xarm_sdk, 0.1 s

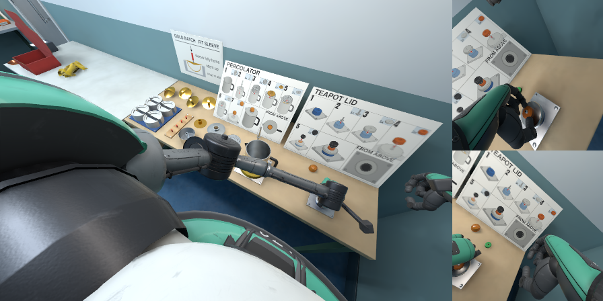R 452 -332 998, 1 1 -100, 100 0 1, 6, tips 17 31 106, 18 63 108, 7 43 74, -10 40 66, -21 39 59. L 419 -197 833, 0 0 -100, -90 44 0, 10, tips 17 -29 106, 18 -64 108, 6 -45 64, -10 -42 58, -22 -42 52. Base. Head 31 54. Camera 70 37 1433, 49 30 -82, 51 -86 -1
right.set_servo_cartesian([452.2, -332.1, 998.3, 179.5, -0.4, 90.2])
right.set_gripper_position(57)
right.move_thumb(17.5, 31.5, 106.2)
right.move_index(17.8, 62.8, 108.0)
right.move_middle(6.6, 43.1, 74.3)
right.move_ring(-9.7, 39.9, 66.1)
right.move_little(-21.0, 39.1, 59.4)
left.set_servo_cartesian([418.7, -197.5, 832.7, -179.9, 0.1, -115.8])
left.set_gripper_position(91)
left.move_thumb(17.5, -29.0, 106.5)
left.move_index(17.7, -63.9, 107.8)
left.move_middle(6.2, -44.7, 64.2)
left.move_ring(-10.1, -41.9, 57.6)
left.move_little(-21.8, -41.5, 51.9)
base.move(0.0, 0.0, 0.0)
head.move(30.8, 54.2)

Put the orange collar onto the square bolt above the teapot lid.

right.set_servo_cartesian([452.2, -331.9, 998.4, 179.4, -0.4, 90.2])
right.set_gripper_position(56)
right.move_thumb(17.5, 31.0, 106.2)
right.move_index(17.9, 63.1, 107.9)
right.move_middle(6.6, 43.2, 74.5)
right.move_ring(-9.7, 39.8, 65.4)
right.move_little(-20.8, 39.0, 59.5)
left.set_servo_cartesian([418.6, -197.7, 828.4, -179.8, 0.1, -115.8])
left.set_gripper_position(0)
left.move_thumb(17.4, -31.3, 105.2)
left.move_index(18.2, -59.3, 106.2)
left.move_middle(6.3, -44.7, 64.2)
left.move_ring(-10.2, -42.0, 57.6)
left.move_little(-21.2, -40.7, 52.4)
